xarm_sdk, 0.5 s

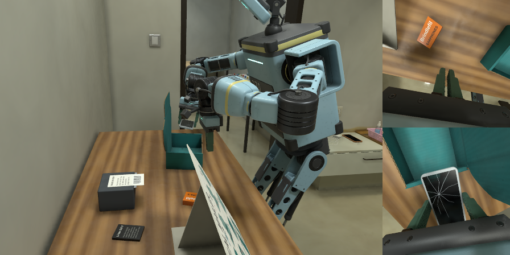R 403 -159 893, 18 2 -98, 96 -23 17, 68. L 388 273 945, -7 2 -100, 0 -100 -2, 7. Base. Camera 606 1168 1333, -16 -93 -33, -99 16 2
right.set_servo_cartesian([402.7, -159.4, 892.5, 170.3, -3.6, 77.0])
right.set_gripper_position(522)
left.set_servo_cartesian([388.2, 272.6, 945.1, -178.7, 3.8, 0.2])
left.set_gripper_position(53)
base.move(0.0, 0.0, 0.0)

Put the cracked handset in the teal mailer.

right.set_servo_cartesian([422.2, -18.1, 888.1, 176.5, -0.8, 78.7])
right.set_gripper_position(485)
left.set_servo_cartesian([388.3, 273.0, 944.5, -178.8, 3.8, 0.2])
left.set_gripper_position(65)
base.move(0.2, -0.1, 0.0)
